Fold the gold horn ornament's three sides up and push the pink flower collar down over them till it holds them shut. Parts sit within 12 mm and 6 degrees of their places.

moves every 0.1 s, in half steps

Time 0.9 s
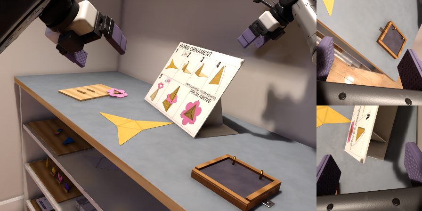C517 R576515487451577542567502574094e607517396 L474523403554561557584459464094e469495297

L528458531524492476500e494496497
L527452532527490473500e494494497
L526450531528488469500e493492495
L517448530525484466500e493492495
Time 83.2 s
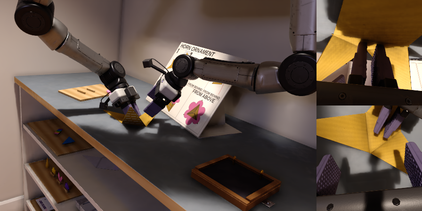C517 R502573480442577526512476596094e591523419 L490590491555574460559500581008e413508468

R519502494497554541500
R520502495495550545500 L499508499500500500497
R517502495494546549500
R517502495494538544500
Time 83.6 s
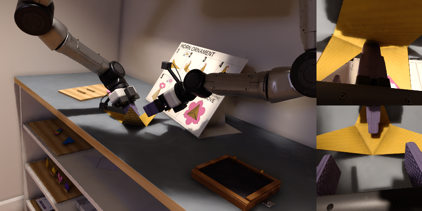C517 R506573479432557546551492586094e591520403 L490590491555573460559500581000e413508468

R514502495494526532500
R509502498498514518500
hold
hold
hold
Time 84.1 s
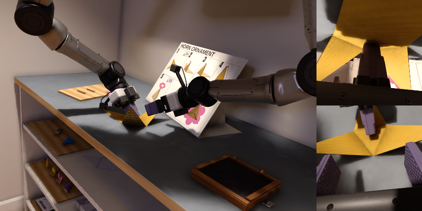C517 R507573478430550551559500581094e593519401 L490590491555573460559500581000e413508468

hold
R500516500497500497500
R500534500496500496500
R497554500493500493500
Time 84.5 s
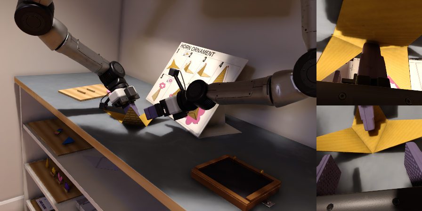C517 R507577478431552551559500581094e592520402 L490590491555573460559500581000e413508468

R496564501492498491500
R487552509495498494500
R478534517
R468516524504500504500
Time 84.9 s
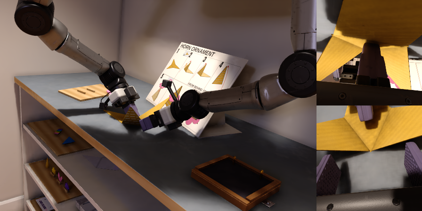C517 R503588481432556548558501581094e587522408 L490590491555573460559500581000e413508468

R462502527509500513500
R469490526515500519500
R475482520517500522500
R480478516517500525500
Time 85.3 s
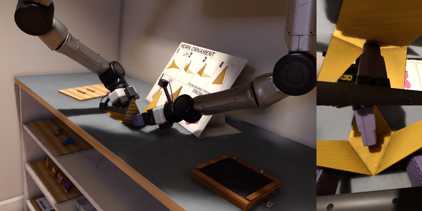C517 R496586486426540554559500581094e588524421 L490590491555573460559500581000e413508468

R481474515519500526500e512498560
R478472517520500528500
R472470517520500528500 L497508497
R472470520519500526500
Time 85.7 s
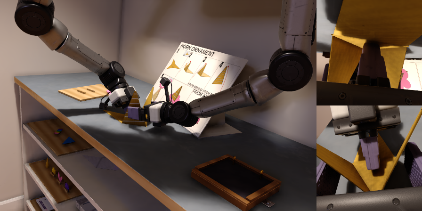C517 R491579490420516558559500581094e588523433 L490590491555573460559500581000e413508468

R472472520516500523500
R475480520511500515500
R478486515505500506490
R488494508501500501467
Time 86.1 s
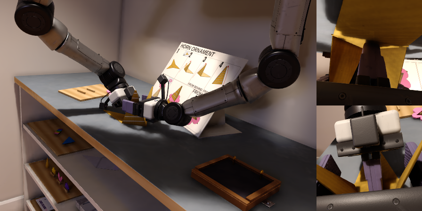C517 R486575493419504559559500581094e583524439 L490590491555573460559500581000e413508468

R496498501
hold
hold
hold
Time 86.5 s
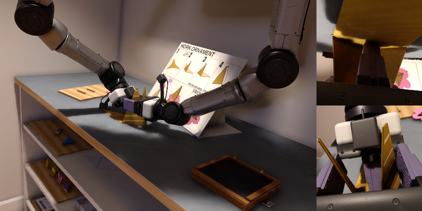C517 R486575494419504559559501581070e582524439 L490590491555573460559500581000e413508468

hold
R503502497500500500500
hold
R501502499 L497502497
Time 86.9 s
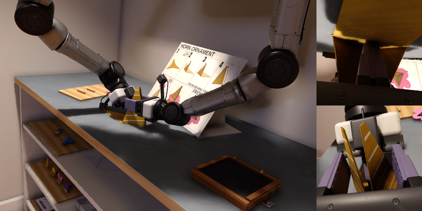C517 R486575493419504559559501581061e582524439 L490590491555573460559500581000e413508468

L496498498503500503500
R500504500 L490490504503498506500
L482482513504498507540
R500502500 L466480525509500513540
